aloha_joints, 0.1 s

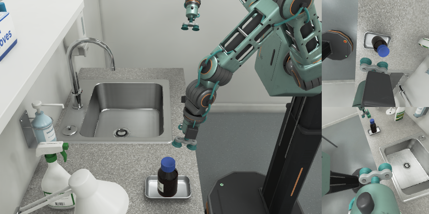R joints 142 56 60 124 34 -35 99, 441 -143 380, 11 70 -71, 99 -13 2, 40. L joints 151 19 -13 115 10 -19 62, 499 424 210, 21 8 -98, 98 -5 20, 40. Torso joints 791. Camera 584 1135 861, -1 -82 -58, -100 1 1
[2.633, 0.324, -0.220, 2.007, 0.178, -0.329, 1.081, 1.00, 2.478, 0.975, 1.050, 2.162, 0.593, -0.609, 1.724, 1.00, 0.791]

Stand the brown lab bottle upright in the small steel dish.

[2.719, 0.305, -0.232, 2.135, 0.185, -0.162, 1.096, 1.00, 2.478, 0.975, 1.049, 2.161, 0.594, -0.608, 1.724, 1.00, 0.791]
